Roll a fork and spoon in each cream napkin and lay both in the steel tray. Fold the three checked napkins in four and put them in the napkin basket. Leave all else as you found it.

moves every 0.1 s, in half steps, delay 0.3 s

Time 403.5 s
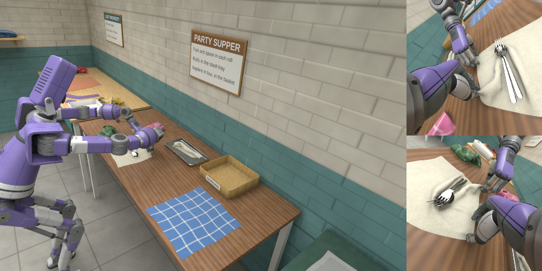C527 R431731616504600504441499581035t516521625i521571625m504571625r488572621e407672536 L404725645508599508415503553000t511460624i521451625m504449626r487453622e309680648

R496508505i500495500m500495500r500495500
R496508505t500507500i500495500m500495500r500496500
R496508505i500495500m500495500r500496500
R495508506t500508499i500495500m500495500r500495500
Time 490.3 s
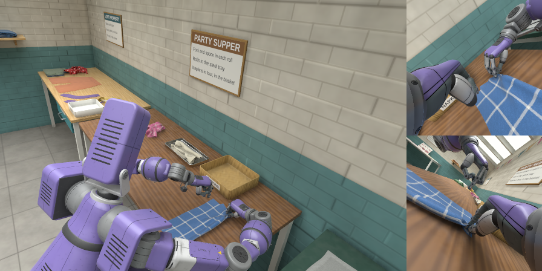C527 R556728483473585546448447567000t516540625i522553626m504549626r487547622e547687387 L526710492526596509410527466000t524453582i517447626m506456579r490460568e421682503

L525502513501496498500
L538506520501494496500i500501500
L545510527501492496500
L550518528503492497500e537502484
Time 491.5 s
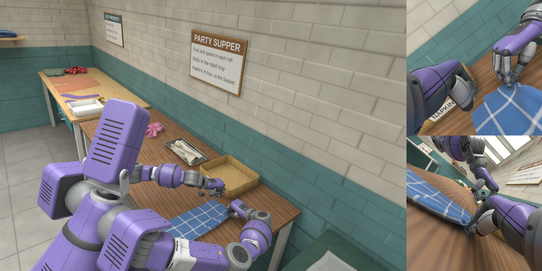C527 R556728483473585546448447567000t516540625i522553626m504549626r487547622e547687387 L546721503529594515417533456000t521456580i517452625m506456575r490460566e436686494

L503526503
L502512501
L501504498
hold
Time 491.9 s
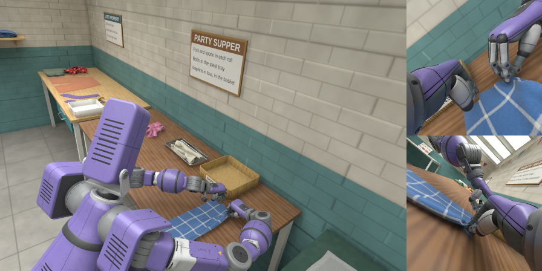C527 R556728483473585546448447567000t516540625i522553626m504549626r487547622e547687387 L547728504530594516417534455000t521456580i517452625m506456575r490460566e437690491

hold
L500506500
L502510501
L502514501
L502512501
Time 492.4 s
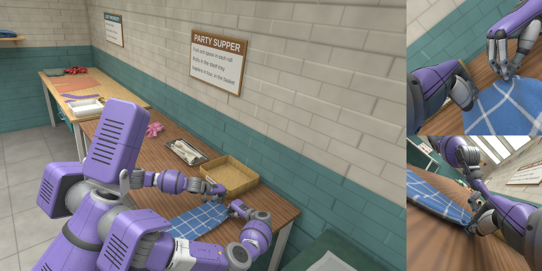C527 R556728483473585546448447567000t516540625i522553626m504549626r487547622e547687387 L548729504530594516417534455000t521456580i517452625m506457575r490460566e437690491

L502508501
hold
hold
hold
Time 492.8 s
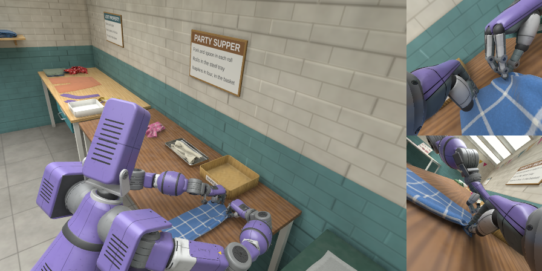C527 R556728483473585546448447567000t516540625i522553626m504549626r487547622e547687387 L548731504530594516417534455000t521456580i517452625m506457575r490460566e438691490

L499500502
L499502502
hold
L500502500
hold
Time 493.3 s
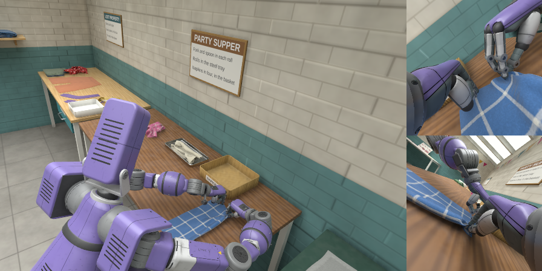C527 R556728483473585546448447567000t516540625i522553626m504549626r487547622e547687387 L548732504530594516417534455000t521456580i517452625m506457575r490460566e438691490

hold
L497502503
L494502508
L488504511
L487504513
L489506514
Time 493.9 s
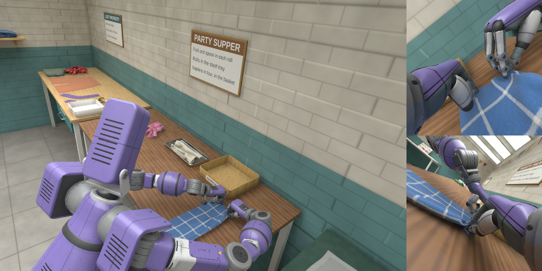C527 R556728483473585546448447567000t516540625i522553626m504549626r487547622e547687387 L547732505530594516417534455000t521456580i517452625m506456575r490460566e437691491

L489506514
L486504514
L486504514
L487504515
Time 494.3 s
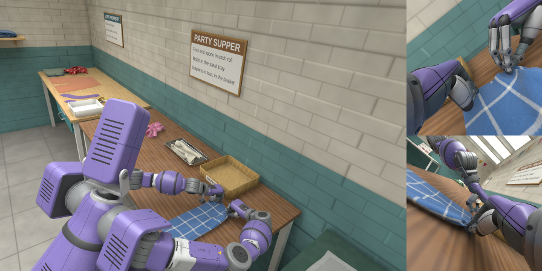C527 R556728483473585546448447567000t516540625i522553626m504549626r487547622e547687387 L545732507530594516417534455000t521456580i517452625m506457575r490460566e435692492

L489504514
L487504513
L487504513
L491504511
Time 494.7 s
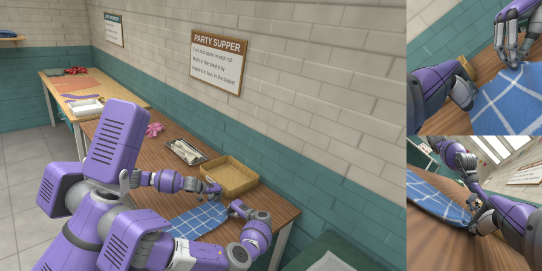C527 R556728483473585546448447567000t516540625i522552626m504549626r487547622e547687387 L543732510530594516417534455000t521456580i517452625m506457575r490460566e432692494

L495504506
R501500498
hold
L499504502
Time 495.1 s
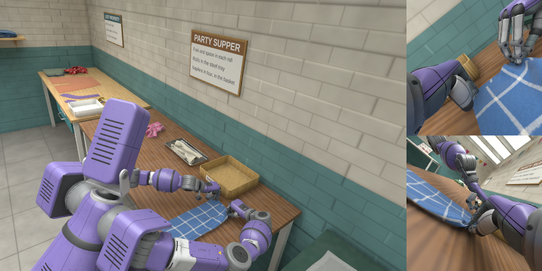C527 R556728483473585546448447567000t516540625i522552626m504550626r487547622e547687387 L541732511530594516417534455000t521456580i517452625m506456575r490460566e431692495

Rt501520492i498489495m501494496r500502500 L499500502
R504500498500498500500t500507496i499499498m500504498r500510501 L499492502
Rt499491499i499512500m500515500r500515500 L500484500
R503498497t499485500i499516500m500512500r500515500 L501480498
R501498498498500499500t500483501i499514500m500514500r501509499 L498480499
Rt500491501i500506500m500507500r500508499 L496480499
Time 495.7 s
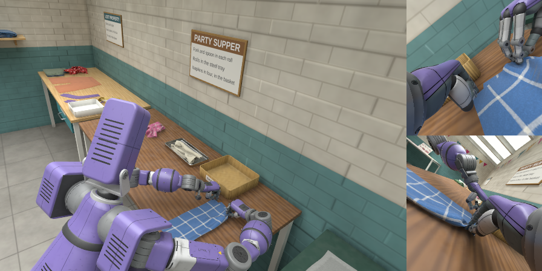C527 R557728483472585546447447566000t516541624i522554625m504553625r487553622e547687387 L541731512530594516417534455000t521456580i517452625m506457575r490460566e430691495

R500500500498500499500t500498500i500501500 L494480498
R501500498r500503500 L493482496
L491482495
R501498498498500499500 L489480494
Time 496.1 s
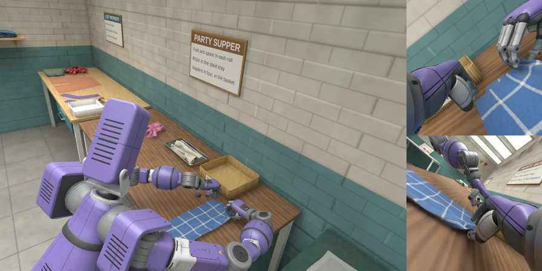C527 R557728482473585545447448567029t515525624i521569626m504568625r488567621e547687387 L540727511530594516417534455000t521456580i517452625m506457575r490460566e430690496

L491486495
L497492497
hold
hold
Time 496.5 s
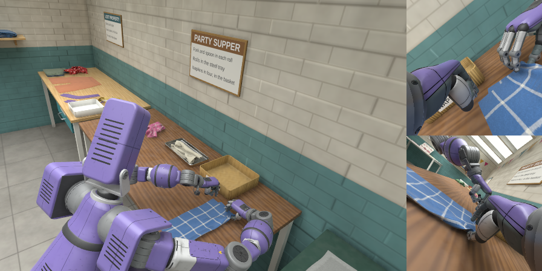C527 R557728482473586544446449567028t515525624i521569626m504568626r488569621e547686387 L538723510530594516417534455000t521456580i517452625m506457575r490460566e428689497

hold
R508498491498500499500 L491492495497500503500
R516496480495500496500 L482482488496500507500
R522490474494500495500 L471470482494500511500e486472517
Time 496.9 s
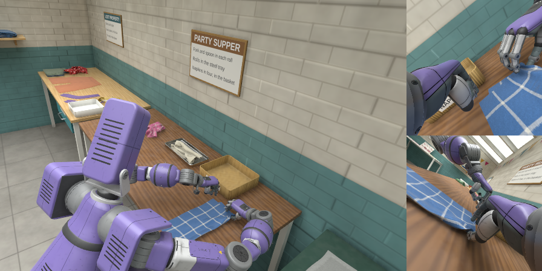C527 R557728482473586544446449567028t515525624i521569626m504568626r488569621e547686387 L538722510530594516417534455000t521456580i517452625m506457575r490460566e428688497

R521486471491502492500 L463468475491500514500
R516474474485508490500 L453470475490500515500
R508464481479516488500 L449474471490502515500
R500458487475522487500 L450478472490502515500
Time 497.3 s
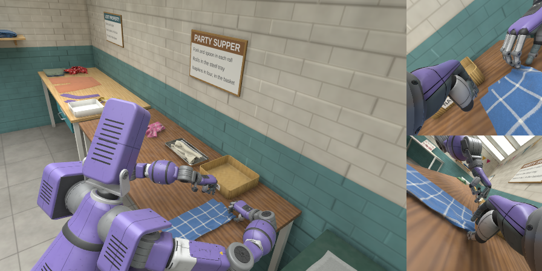C527 R561726477477588540445454570028t515525624i521569626m504568626r488569621e548684383 L532717506523596512415526454000t521456580i517452625m506457575r490460566e425684500

R496458489476524488500e513446465 L453484475491500514500
R490466490481528492500 L462490480492500509500
R483474489484532497500 L470496483494500508500
R477480487487534500500 L477498484495500506500
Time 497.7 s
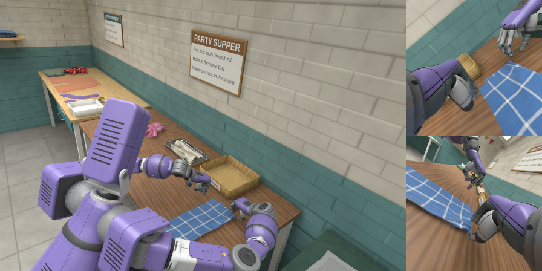C527 R562719473490596527453471583028t515525624i521569626m504568626r488569621e551674375 L521713500514599506413515453000t521456580i517452625m506457575r490460566e421681503

R475480487489534501500 L479500485496500505500
R470482483489534501500 L479500488496500505500
R467484483489534501500 L480500489496500505500
R466488482489536501500 L485498490496500505500
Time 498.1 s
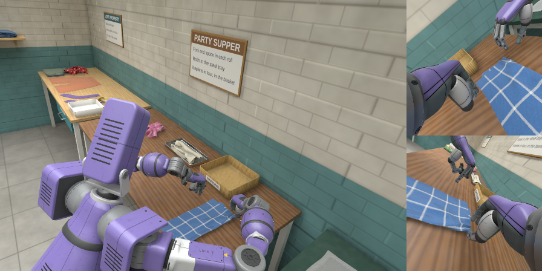C527 R559714470497598519473481595028t515525624i521569626m504568626r488569621e552667367 L516712497510600502413509452000t521456580i517452625m506457575r490460566e418680504

R466490482487536503500 L486500491496500505500
R467494483490536502500 L486500491e495492503
R470496483490536502500 L489500491497500503500
R471498484492536504500 L489500491
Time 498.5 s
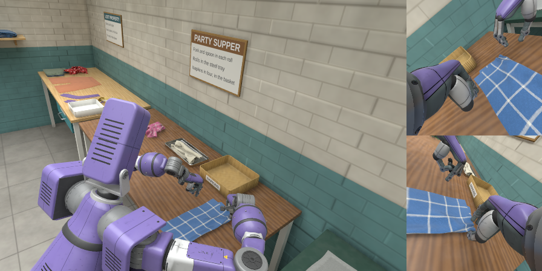C527 R551711466500599511498489599028t515525624i521569626m504568626r488569621e552663363 L512712495506600500412505452000t521456580i517452625m506456575r490460566e416680505

R470500486496538505500e500494500 L489500491
R470502486499538504500e500496500 L488502493497500500500
R470504486499536504500e501498506 L491502492
R469506487498536506500 L492504494
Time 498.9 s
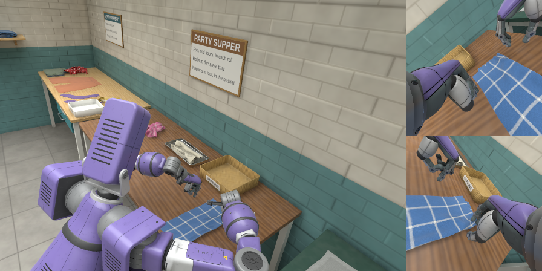C527 R545711463500600506524494597028t515525624i521569626m504568626r488569621e552662362 L509712493505600498412504452000t521456580i517452625m506456575r490460566e415679505

R470506489498536506500 L492504494499500502500
R475506490499534504500 L494504495
R476506491497530503500 L495502496
R482506493497522503500 L497502497
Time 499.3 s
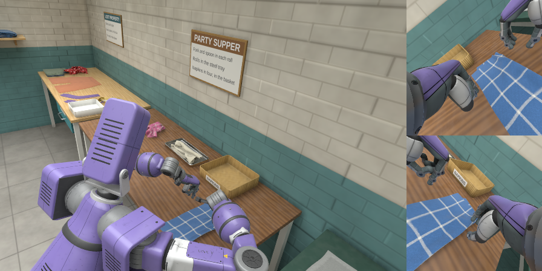C527 R539712460498600505548496587028t515525624i521569626m504568626r488569621e552662364 L508713491505600497412503452000t521456580i517452625m506456575r490460566e413680505

R488506496499514502500
R491504498 L498502499
R497502500500502500500
R500500500
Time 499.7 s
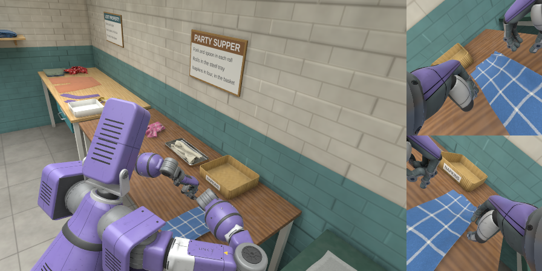C527 R535713458497600505563498578028t515525624i521569626m504568626r488569621e552663367 L507713491504600497412502452000t521456580i517452625m506456575r490460566e413680505

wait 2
Lt499500508i499491502m500500503r500500501
Lt498507528i499473505m499495522r500502513
Lt496531542i501460503m498472543r498488541
Lt495553532i503457498m498449543r497456552
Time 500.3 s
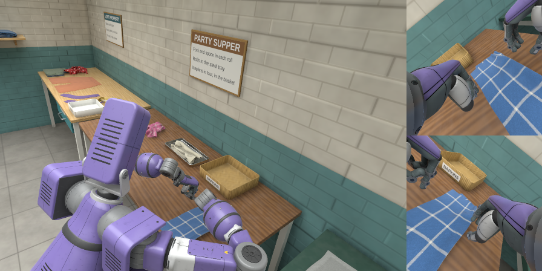C527 R535713458497600505563498577028t515525624i521569626m504568626r488569621e552663368 L507713490504600497412502452000t521456580i517452625m506457575r490460566e413680505

Lt496547514i505472497m499450525r497439538
Lt498525500i504482496m500469507r500453513
Lt500509498i502493498m500483500r501476500
Lt500503499r500488498
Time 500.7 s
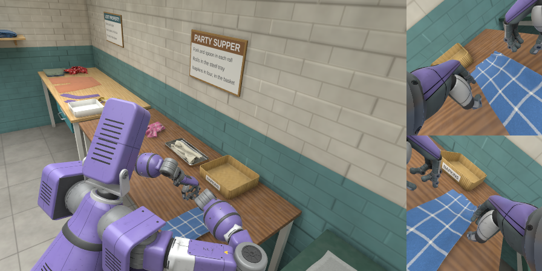C527 R535713458497600505563498577028t515525624i521569626m504568626r488569621e552663368 L507713490504600497412502452068t516496625i518405627m504419624r487433618e413680505

hold
R500502500t500495500i500505500m500505500r500505500 L500502500t500492501i500506501m500506500r500504499
R497506500t500489500i500510500m500511500r500511500 L500504497t500486501i500512501m500512500r500511500
R495510503t500489501i500510500m500511500r500511500 L501508493497498500500t500485501i500512501m500511500r500511500
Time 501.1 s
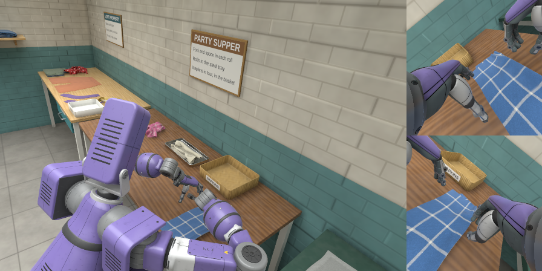C527 R535713458497600505563498577028t515525624i521569626m504568626r488569621e552663368 L507713490504600497412502452096t515512623i521395624m504394626r487395622e413680505

R492512504499498502500t500493500 L502512491t500488500i500511500m500511500r500511500
R492516504t500497500 L502516491500496500500t500488500i500510500m500512500r500511500
R491518505500498500500i500501500 L500518490500496500500t500494500i500510500m500512500r500511500
R491518505 L500518490500496500500t500495500i500503500m500505500r500504500
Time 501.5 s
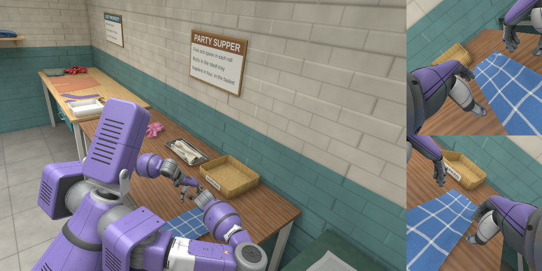C527 R534714459497600505563498577049t515515625i521579626m504579626r488579621e552664368 L507714489504600496413502451075t515497624i521408626m504406626r487406622e413681505

R491520505500498500500 L500518490500496500500t500501500i500499500r500504500
R492520504 L500518490500494500500t500495500i500502500m500501500
R493520502499498502500 L500520490t499500500i500501500m500502500r500501500
R493520502 L502520491499496502500t500497500r500501500
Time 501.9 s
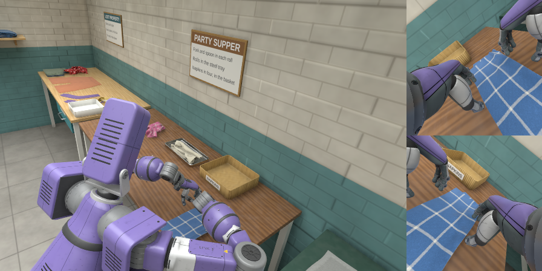C527 R532718460497600505562498578052t515514624i521580626m504581626r488581621e552666370 L507718488504600496414502449056t515488624i521417626m504417626r487417622e414684504

R493518505500498500500e500502510 L501520493499496502500t500489499i500506499m500505499
R493520505 L502520494t500499500i500500499m500501500
R495520503 L502520494t500503500i500501500
R494522501 L502520494i500499500
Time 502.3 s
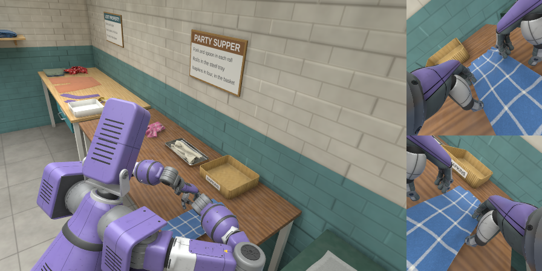C527 R530722460496600504561499579052t515513624i521580626m504581626r488581621e552668372 L507722486504600495416501446052t515486624i521418626m504419626r488419622e415686503

R496522502 L501522496
R497520500 L498522499
R500518500 L498518499e497502500
R500516500 L500514500
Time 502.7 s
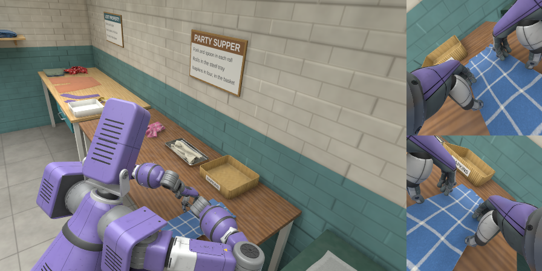C527 R529727461496600504561499579052t515513624i521580626m504581626r488581621e552669373 L507726484504600495416501445051t515486624i521420625m504420626r488419622e415689502

R500512500 L502510501
R500506500 L500508500
hold
hold
